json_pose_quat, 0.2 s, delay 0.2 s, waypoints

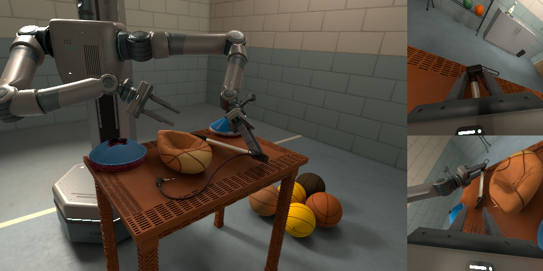R 326 429 742, -8 89 -46, 54 -35 -77, 43. L 452 736 668, 75 39 -53, 65 -54 53, 50. Camera 1219 564 1021, -93 -2 -36, -4 100 4
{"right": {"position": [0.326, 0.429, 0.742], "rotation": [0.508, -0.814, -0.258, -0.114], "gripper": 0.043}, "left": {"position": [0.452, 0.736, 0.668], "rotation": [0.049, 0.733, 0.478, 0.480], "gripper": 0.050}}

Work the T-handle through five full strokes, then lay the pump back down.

{"right": {"position": [0.326, 0.418, 0.773], "gripper": 0.120}, "left": {"position": [0.472, 0.773, 0.654], "rotation": [-0.082, 0.790, 0.435, 0.424], "gripper": 0.040}}
